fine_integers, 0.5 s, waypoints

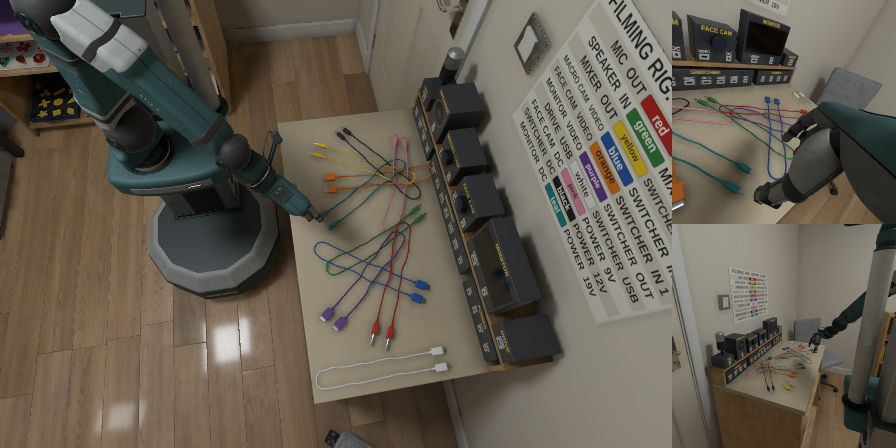R 299 394 139, -13 35 -93, 86 51 7, 47, tips 15 4 124, 16 88 125, 6 44 74. Base. Camera 692 362 996, -37 10 -92, 17 99 4
29868,39405,13904,-13835,-24631,-3514,4712,1536,384,12438,1567,8812,12520,610,4381,7405,0,0,0

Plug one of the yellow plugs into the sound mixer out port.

16563,42191,10451,-3687,-31714,-2450,1655,1528,2463,12449,1567,6499,12527,612,4379,7393,-4,0,-6
